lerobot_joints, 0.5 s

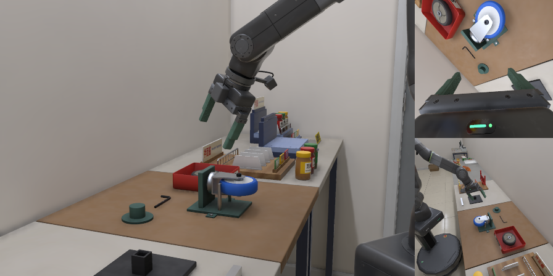R joints -38 21 101 -8 31 -53, 502 239 229, 41 22 -89, -90 -6 -43, 110. Torso joints 505. Base. Camera -367 689 375, 88 -43 -17, -44 -90 -1
{"j1.pos": -37.6, "j2.pos": 21.5, "j3.pos": 100.8, "j4.pos": -8.4, "j5.pos": 30.9, "j6.pos": -52.7, "grip.pos": 100, "t1.pos": 505.3, "forward.pos": 0.0, "left.pos": 0.0, "turn_left.pos": 0.0}

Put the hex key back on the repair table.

{"j1.pos": -37.5, "j2.pos": 21.5, "j3.pos": 100.8, "j4.pos": -8.3, "j5.pos": 30.8, "j6.pos": -53.0, "grip.pos": 100, "t1.pos": 505.3, "forward.pos": 0.1, "left.pos": -0.1, "turn_left.pos": 0.0}
